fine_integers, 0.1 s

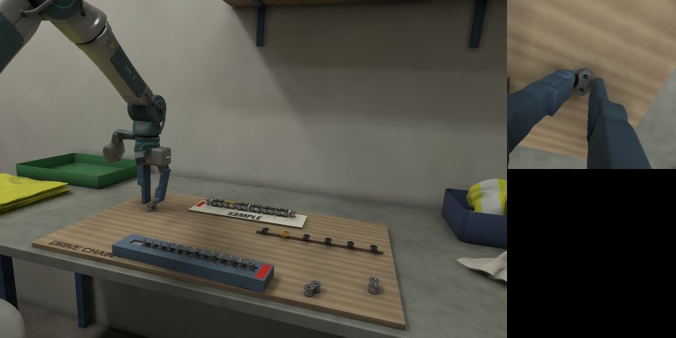R 610 -78 43, 0 1 -100, 12 99 1, 22. Base. Camera -247 -481 345, 97 13 -22, 14 -99 5
61013,-7779,4303,-1826,-31345,-223,2217,0,0,0

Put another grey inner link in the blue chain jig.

61006,-7844,3059,-1816,-31357,-219,2036,4,-2,0
